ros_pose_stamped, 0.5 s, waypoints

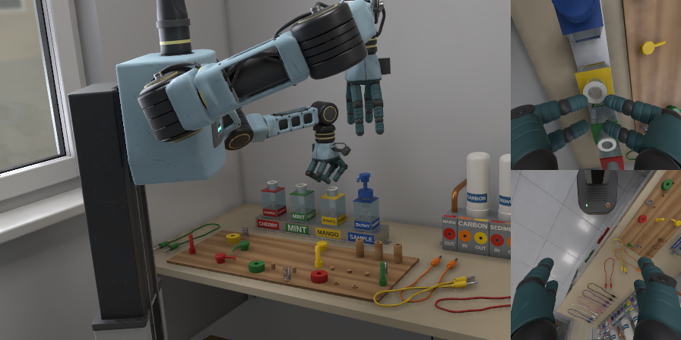R 411 -17 1257, 0 0 -100, 0 100 0, 112, tips 19 -66 131, 19 66 131, -19 66 131, -19 -66 131. L 380 612 962, -1 0 -100, -73 -69 1, 18, tips 19 17 109, 19 -17 109, -19 -16 109, -19 16 109. Base. Camera 234 -1265 1482, -4 97 -24, 100 2 -8
right_pose: {position: {x: 0.4112, y: -0.0173, z: 1.2565}, orientation: {x: 0.000, y: -1.000, z: 0.001, w: 0.001}}
right_gripper: {position: 0.1117}
right_thumb: {thumb_x: 0.0186, thumb_y: -0.0658, thumb_z: 0.1312}
right_index: {index_x: 0.0186, index_y: 0.0657, index_z: 0.1312}
right_middle: {middle_x: -0.0186, middle_y: 0.0657, middle_z: 0.1312}
right_ring: {ring_x: -0.0186, ring_y: -0.0657, ring_z: 0.1312}
left_pose: {position: {x: 0.3801, y: 0.6120, z: 0.9615}, orientation: {x: 0.918, y: -0.396, z: -0.003, w: 0.002}}
left_gripper: {position: 0.0176}
left_thumb: {thumb_x: 0.0186, thumb_y: 0.0169, thumb_z: 0.1093}
left_index: {index_x: 0.0186, index_y: -0.0169, index_z: 0.1091}
left_middle: {middle_x: -0.0186, middle_y: -0.0164, middle_z: 0.1087}
left_ring: {ring_x: -0.0186, ring_y: 0.0164, ring_z: 0.1087}
base: {forward: 0.0000, left: 0.0000, turn_left: 0.000}

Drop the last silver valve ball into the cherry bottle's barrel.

right_pose: {position: {x: 0.4110, y: -0.0175, z: 1.2566}, orientation: {x: 0.000, y: -1.000, z: 0.001, w: 0.001}}
left_pose: {position: {x: 0.3812, y: 0.5626, z: 0.9993}, orientation: {x: 0.865, y: -0.502, z: 0.001, w: 0.001}}
left_gripper: {position: 0.0235}
left_thumb: {thumb_x: 0.0186, thumb_y: 0.0199, thumb_z: 0.1093}
left_index: {index_x: 0.0186, index_y: -0.0199, index_z: 0.1091}
left_middle: {middle_x: -0.0186, middle_y: -0.0204, middle_z: 0.1097}
left_ring: {ring_x: -0.0186, ring_y: 0.0204, ring_z: 0.1097}
base: {forward: -0.0001, left: 0.0000, turn_left: 0.000}
